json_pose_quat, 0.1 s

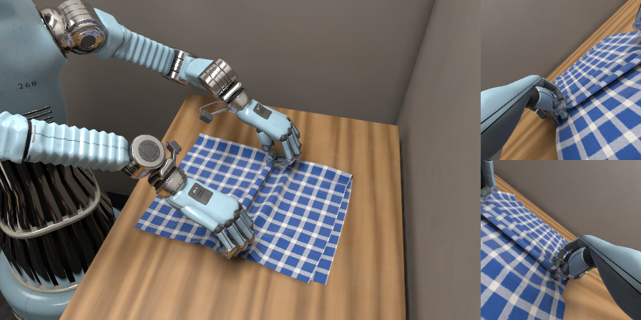R 614 279 18, 3 3 -100, 80 60 4, 0, tips 16 75 127, 26 91 127, 7 93 127, -11 90 123, -28 93 106. L 472 494 16, 0 0 -100, -82 -58 0, 0, tips 17 -75 126, 24 -92 127, 6 -92 126, -11 -90 123, -28 -93 106. Camera 1103 -14 752, -62 40 -67, 53 85 2
{"right": {"position": [0.614, 0.279, 0.018], "rotation": [0.008, 0.447, 0.894, 0.019], "gripper": 0.000, "thumb": [0.016, 0.075, 0.127], "index": [0.026, 0.091, 0.127], "middle": [0.007, 0.093, 0.127], "ring": [-0.011, 0.090, 0.123], "little": [-0.028, 0.093, 0.106]}, "left": {"position": [0.472, 0.494, 0.016], "rotation": [0.002, -0.888, 0.459, -0.001], "gripper": 0.000, "thumb": [0.017, -0.075, 0.126], "index": [0.024, -0.092, 0.127], "middle": [0.006, -0.092, 0.126], "ring": [-0.011, -0.090, 0.123], "little": [-0.028, -0.093, 0.106]}}

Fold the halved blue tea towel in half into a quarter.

{"right": {"position": [0.614, 0.278, 0.020], "rotation": [0.008, 0.451, 0.892, 0.019], "thumb": [0.018, 0.092, 0.120], "index": [0.022, 0.081, 0.124], "middle": [0.006, 0.088, 0.125], "ring": [-0.011, 0.090, 0.122], "little": [-0.028, 0.094, 0.106]}, "left": {"position": [0.473, 0.496, 0.023], "thumb": [0.018, -0.088, 0.122], "index": [0.022, -0.083, 0.123], "middle": [0.006, -0.087, 0.125], "ring": [-0.011, -0.091, 0.123], "little": [-0.027, -0.093, 0.106]}}
